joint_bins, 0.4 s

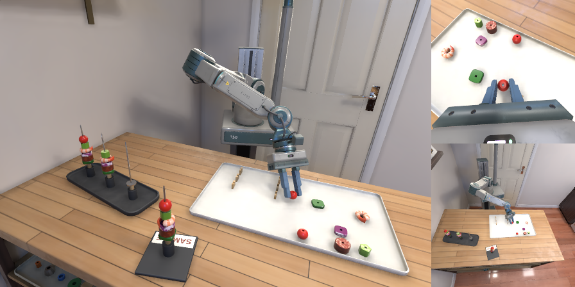R joints 42 66 74 112 -106 45 -117, 647 107 38, 54 19 -82, 34 -94 0, 25. Torso joints 545. Camera 1259 -88 471, -90 -5 -42, -7 100 3

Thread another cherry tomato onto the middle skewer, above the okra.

162 110 149 130 165 129 99 58 128
